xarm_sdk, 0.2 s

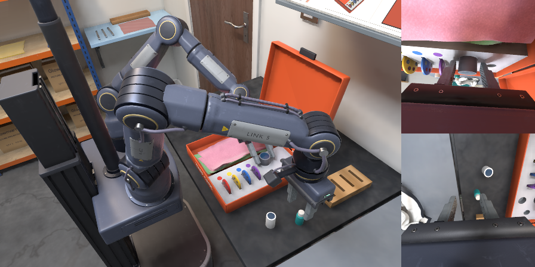R 351 -508 150, 0 0 -100, 0 100 0, 46. L 433 -258 49, 0 -71 -71, 100 0 0, 47. Base. Camera 28 -776 725, 26 71 -65, 90 -43 -10
right.set_servo_cartesian([350.9, -508.0, 150.4, 179.8, 0.0, -179.9])
right.set_gripper_position(354)
left.set_servo_cartesian([432.8, -258.3, 49.0, 179.8, 45.1, 89.8])
left.set_gripper_position(365)
base.move(0.0, 0.0, 0.0)

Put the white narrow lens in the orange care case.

right.set_servo_cartesian([350.4, -506.5, 148.8, 179.9, 0.0, -179.9])
left.set_servo_cartesian([432.8, -258.2, 51.6, 179.8, 45.1, 89.8])
base.move(0.1, 0.0, 0.0)
